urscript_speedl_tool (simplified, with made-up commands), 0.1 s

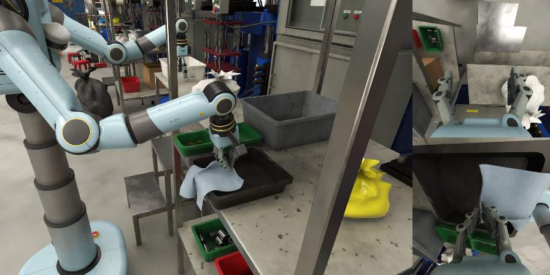R 72 426 653, 17 96 23, -88 25 -40, 3. L -120 331 1317, 0 100 0, -38 0 93, 104. Camera 497, 1 46 89, 100 -1 0

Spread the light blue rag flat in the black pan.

right: speedl(in_tool([0.000, 0.000, 0.000, 0.00, 0.00, 0.00]), a=5)
right: rq_move(255)
left: speedl(in_tool([0.000, 0.000, 0.000, 0.00, 0.00, 0.00]), a=5)
left: rq_move(0)
